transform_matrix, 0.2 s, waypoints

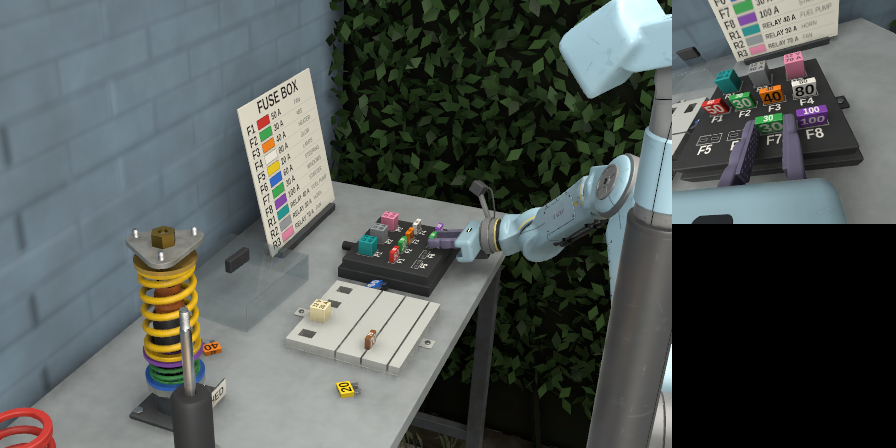R 766 -127 55, 72 66 -22, 67 -74 -2, 27. Base. Camera -517 670 819, 82 -37 -44, -41 -91 1
matrix: 0.176 0.673 0.719 0.766 0.139 -0.740 0.658 -0.127 0.975 -0.016 -0.224 0.055; gripper: 0.027
base: 0.000 0.000 0.000

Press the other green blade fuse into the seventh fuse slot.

matrix: 0.196 0.672 0.714 0.766 0.170 -0.741 0.650 -0.127 0.966 -0.006 -0.259 0.037; gripper: 0.000
